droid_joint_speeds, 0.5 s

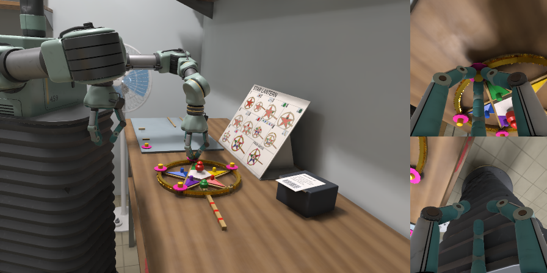R joints 99 19 -85 142 -113 107 61, 267 -61 149, 0 0 -100, -89 -46 0, 31, tips 0 -24 147, 20 12 146, -21 12 146. L joints 95 41 -107 109 -118 90 58, 471 200 38, 0 0 -100, 96 29 0, 11, tips 0 13 146, 12 -6 146, -12 -7 146. Torso joints 305. Base. Camera 698 -838 418, -17 94 -28, 98 19 6

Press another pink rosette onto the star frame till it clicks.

[0.00, 0.00, 0.00, 0.00, 0.00, 0.00, 0.00, 0.78, 0.000, 0.000, 0.000, 0.000, 0.000, 0.000, 0.000, 0.000, 0.000, 0.07, 0.03, 0.01, 0.04, 0.03, 0.05, -0.03, 0.82, 0.000, 0.018, 0.003, 0.017, -0.010, 0.003, -0.017, -0.011, 0.003, 0.000, 0.000, 0.000, 0.000]
